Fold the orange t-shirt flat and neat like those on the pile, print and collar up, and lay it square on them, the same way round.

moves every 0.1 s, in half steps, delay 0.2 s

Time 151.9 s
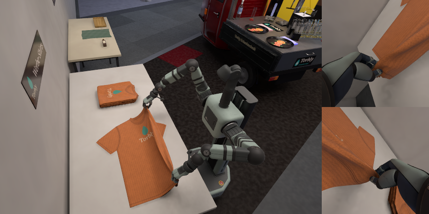C543 R484759534501600500405501469000t512537602i514549605m502548604r490543602e561666545 L533759385501600500595499531000t516464603i521451605m503452605r489456603e622691382

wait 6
R502498503
R502494503 L503494501
R501486502e497488495 L503484501e496492498
R501474502e495476496 L503474501e495480496
R501464502e495464499 L501464502e495466499
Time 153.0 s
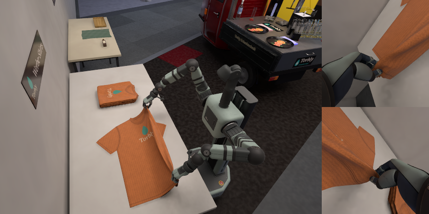C543 R484759534501600500405501469000t512537602i514549605m502548604r490543602e561666545 L533759385501600500595499531000t516464603i521451605m503452605r489456603e622691382

R504456502e497460499 L502456503e496458500
R502448503e502456499 L502446503e498452504
R502446503e503456498 L503444501e499452503
R501452502e499458498 L503450501e497456502
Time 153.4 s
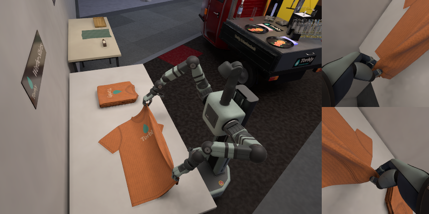C543 R484751534501600500405501469000t512537602i514549605m502548604r490543602e561659545 L533751385501600500595499531000t516464603i521451605m503452605r489456603e622685382

R503456501e497460499 L503456501e496458500
R501458502e497460499 L501458502e496458500
R501458502e497460499 L501458502e496458500
R501458502e497460499 L501458502e496458500
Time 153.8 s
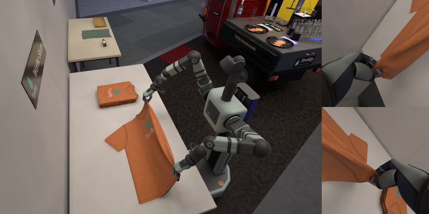C543 R484740534501600500405501469000t512537602i514549605m502548604r490543602e562647545 L533740385501600500595499531000t516464603i521451605m503452605r489456603e622673382

R503458501e497460499 L503458501e496458500
R503456501e497458499 L503456501e496458500
R502458503e496460500 L504458502e496458500
R502458503e497460499 L504456502e496458500
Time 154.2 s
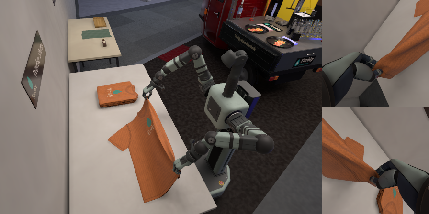C543 R484731534501600500405501469000t512537602i514549605m502548604r490543602e562638545 L533731385501600500595499531000t516464603i521451605m503452605r489456603e622664382

R502460503e495462499 L501458502e496458500
R501458502e496460498 L501458502e496458500
R501456502e497460499 L503456501e496458500
R503456501e497460499 L503454501e496458500
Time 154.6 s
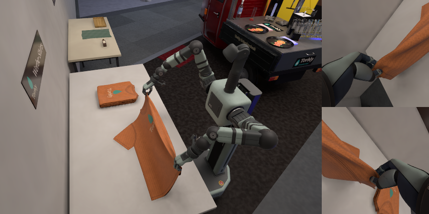C543 R484722534501600500405501469000t512537602i514549605m502548604r490543602e562629545 L533722385501600500595499531000t516464603i521451605m503452605r489456603e622655382

R503456501e497460499 L503456501e496458500
R504458502e497460499 L504458502e496458500
R502458503e497460499 L502456503e496458500
R502458503e497460499 L501456502e496458500
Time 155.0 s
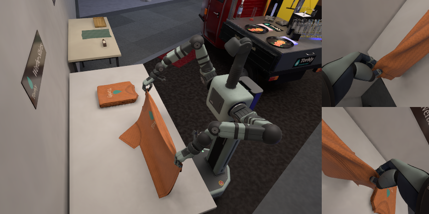C543 R484714534501600500405501469000t512537602i514549605m502548604r490543602e562622545 L533714385501600500595499531000t516464603i521451605m503452605r489456603e622648382

R501462502e495462499 L501462502e496460500
R501472502e488466500 L503472501e495464499
R501482502e490478499 L504482502e495476499
Re495492499
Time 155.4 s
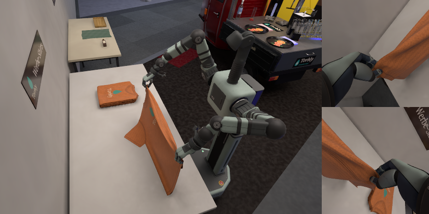C543 R484706534501600500405501469000t512537602i514549605m502548604r490543602e562614545 L533706385501600500595499531000t516464603i521451605m503452605r489456603e622640382

hold
hold
hold
hold
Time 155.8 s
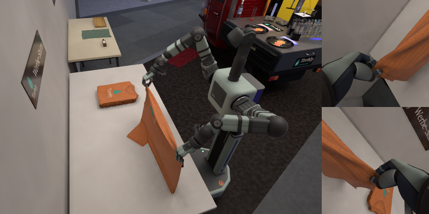C543 R484704534501600500405501469000t512537602i514549605m502548604r490543602e561611545 L533704385501600500595499531000t516464603i521451605m503452605r489456603e622637382

hold
hold
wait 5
R506488503 L505486501
R510476506 L509476504
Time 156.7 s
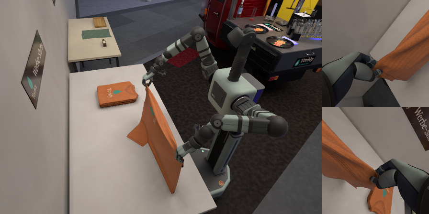C543 R484704534501600500405501469000t512537602i514549605m502548604r490543602e561611545 L533704385501600500595499531000t516464603i521451605m503452605r489456603e622637382

R513466506 L512466505
R515462505 L515462505
R515458505 L515458505
R514456508 L516456507
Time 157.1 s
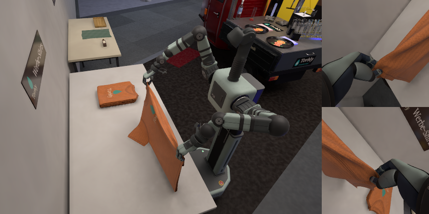C543 R486699535501600499405501469000t512537602i514549605m502548604r490543602e566608545 L535699386501600500595499531000t516464603i521451605m503452605r489456603e625635383

R514454508 L516452507e511494503
R516452507 L517450506e509500499
R517448506e533490478 L517448506e506502499
R517448509e527494451 L518446508e504500500
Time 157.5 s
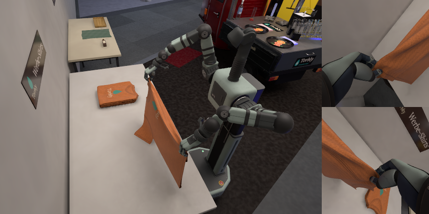C543 R488691535501600499405501469000t512537602i514549605m502548604r490543602e571606546 L537691387501600500595499531000t516464603i521451605m503452605r489456603e627633384

R517448509e523498440 L520446507
R517448506502500499500e517500446 L519448505
R517448506e516502456 L517448506
R517452509e514504464 L517450509
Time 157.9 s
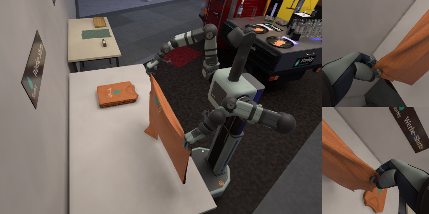C543 R491680537501600499405501469000t512537602i514549605m502548604r490543602e578605538 L541680388501600500595499531000t516464603i521451605m503452605r489456603e629633384

R516454511e509504472 L517452509
R515454510e507502477 L517452509
R514458508e504502484 L514456508
R513464506e503502489 L513462506
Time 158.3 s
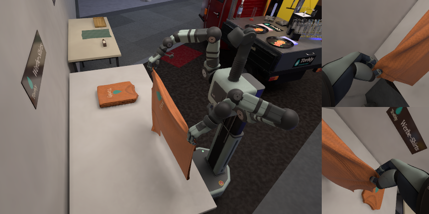C543 R495669538501600500405501469000t512537602i514549605m502548604r490543602e582605529 L544669389501600500595499531000t516464603i521451605m503452605r489456603e632629387

R510468506e502502492 L512466505
R510472506e501502495 L510472506
R508484505e499502498 L508482505
L504492502
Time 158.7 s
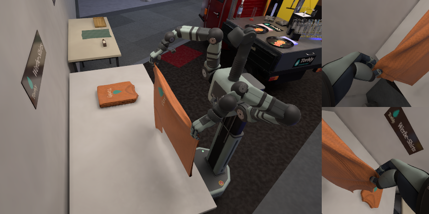C543 R497662538501600500405501469000t512537602i514549605m502548604r490543602e583605527 L546662389501600500595499531000t516464603i521451605m503452605r489456603e633626389

hold
hold
hold
R502498503
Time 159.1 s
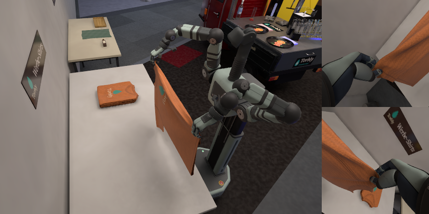C543 R498660539501600500405501469000t512537602i514549605m502548604r490543602e583606526 L547660390501600500595499531000t516464603i521451605m503452605r489456603e633626390

hold
hold
hold
hold
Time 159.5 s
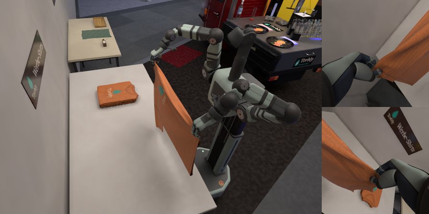C543 R498660539501600500405501469000t512537602i514549605m502548604r490543602e583605527 L547660389501600500595499531000t516464603i521451605m503452605r489456603e633626390

hold
hold
hold
hold
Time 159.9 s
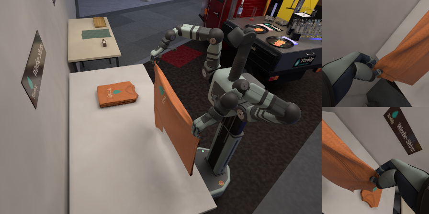C543 R498660539501600500405501469000t512537602i514549605m502548604r490543602e583605527 L547660389501600500595499531000t516464603i521451605m503452605r489456603e633626390

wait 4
B492500500
B478500500
B462500500
B450500500
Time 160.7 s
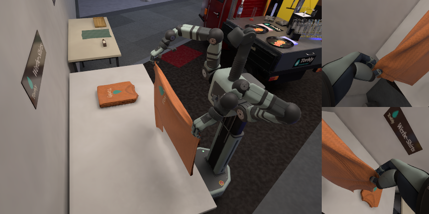C543 R499661539502600501405502469000t512537602i514549605m502548604r490543602e587605528 L548661390502600500595498531000t516464603i521451605m503452605r489456603e637626391

B444500500
B446500500
B454500500
B468500500
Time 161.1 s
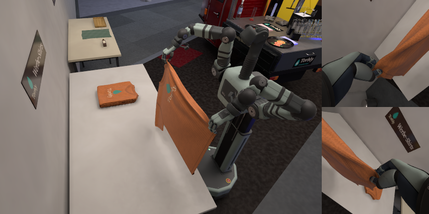C543 R522659547501600500405501469000t512537602i514549605m502548604r490543602e604605533 L571659397500600500595500531000t516464603i521451605m503452605r489456603e653626396

B485500500
hold
hold
hold
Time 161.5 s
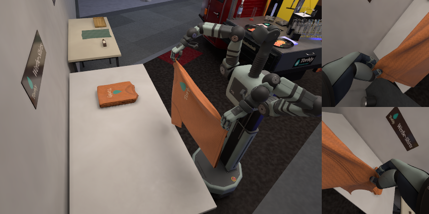C543 R532660550501600500405501469000t512537602i514549605m502548604r490543602e616606538 L581660401500600500595500531000t516464603i521451605m503452605r489456603e666626401

hold
hold
hold
hold
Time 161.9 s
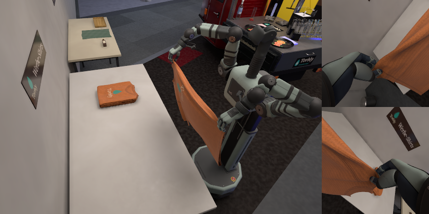C543 R530660549501600500405501469000t512537602i514549605m502548604r490543602e616605537 L579660400501600500595499531000t516464603i521451605m503452605r489456603e665626401

hold
hold
hold
hold
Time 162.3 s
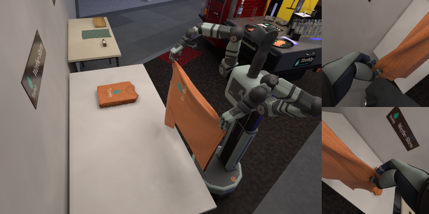C543 R531660550501600500405501469000t512537602i514549605m502548604r490543602e616605537 L580660400501600500595499531000t516464603i521451605m503452605r489456603e666626401

hold
hold
hold
hold
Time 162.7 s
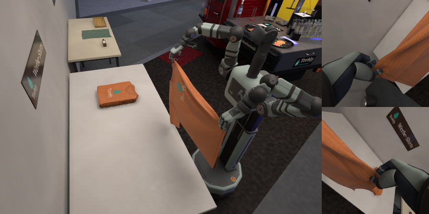C543 R531660550501600500405501469000t512537602i514549605m502548604r490543602e616605537 L580660400501600500595499531000t516464603i521451605m503452605r489456603e666626401

hold
hold
hold
hold
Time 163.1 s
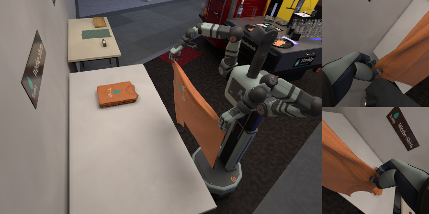C543 R530660549501600500405501469000t512537602i514549605m502548604r490543602e616605537 L579660400501600500595499531000t516464603i521451605m503452605r489456603e666626401

hold
hold
hold
hold
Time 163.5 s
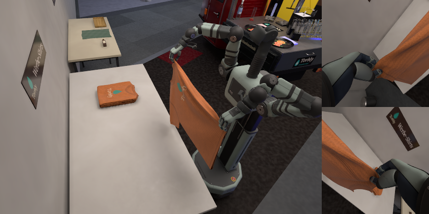C543 R531660550501600500405501469000t512537602i514549605m502548604r490543602e616605537 L580660400501600500595499531000t516464603i521451605m503452605r489456603e666626401

hold
hold
hold
hold
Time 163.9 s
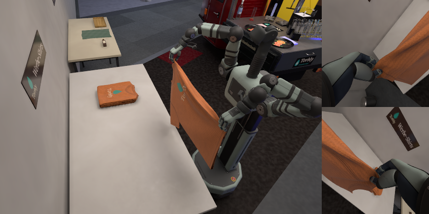C543 R530660550501600500405501469000t512537602i514549605m502548604r490543602e616605537 L580660400501600500595499531000t516464603i521451605m503452605r489456603e666626401

hold
hold
hold
hold
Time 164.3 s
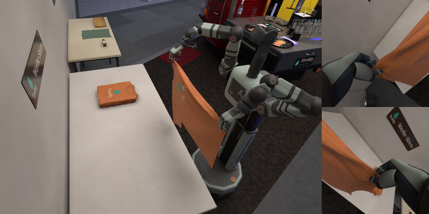C543 R531660550501600500405501469000t512537602i514549605m502548604r490543602e616605537 L580660400501600500595499531000t516464603i521451605m503452605r489456603e666626401

hold
hold
hold
hold
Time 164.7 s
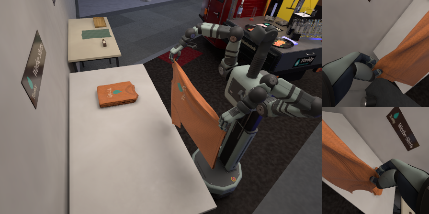C543 R531660550501600500405501469000t512537602i514549605m502548604r490543602e616605537 L580660400501600500595499531000t516464603i521451605m503452605r489456603e666626401

hold
hold
hold
hold
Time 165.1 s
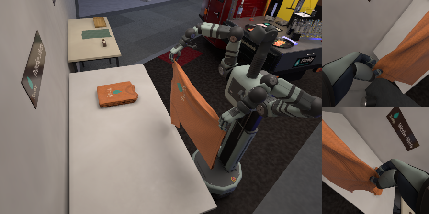C543 R531660550501600500405501469000t512537602i514549605m502548604r490543602e616605537 L580660400501600500595499531000t516464603i521451605m503452605r489456603e666626401

hold
hold
hold
hold
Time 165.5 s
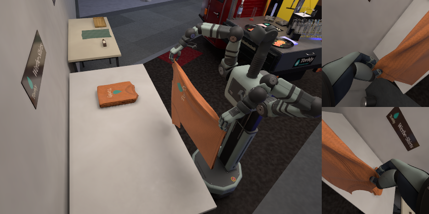C543 R531660550501600500405501469000t512537602i514549605m502548604r490543602e616605537 L580660400501600500595499531000t516464603i521451605m503452605r489456603e666626401

hold
hold
hold
hold
